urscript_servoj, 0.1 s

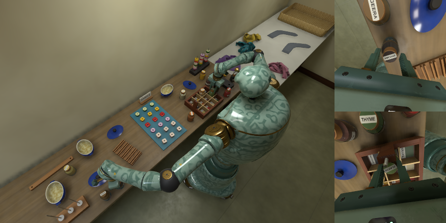R joints 95 54 -96 128 116 -103 15, 378 -210 961, 0 0 -100, -100 -2 0, 32. L joints 60 94 -69 66 126 -91 -122, 303 717 939, -1 0 -100, 87 -49 -2, 48. Torso joints 328. Base. Camera -43 697 1958, 41 -41 -82, -68 -73 2
servoj([1.6655, 0.9434, -1.6714, 2.2355, 2.0327, -1.7915, 0.2664]) # right
rq_move(181) # right
servoj([1.0445, 1.6467, -1.2122, 1.1511, 2.1971, -1.5899, -2.1213]) # left
rq_move(143) # left
set_torso([0.328])
set_base([0.000, 0.000, 0.0000])

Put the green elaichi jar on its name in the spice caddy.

servoj([1.6306, 0.9428, -1.6771, 2.2308, 1.9865, -1.7702, 0.2564]) # right
rq_move(204) # right
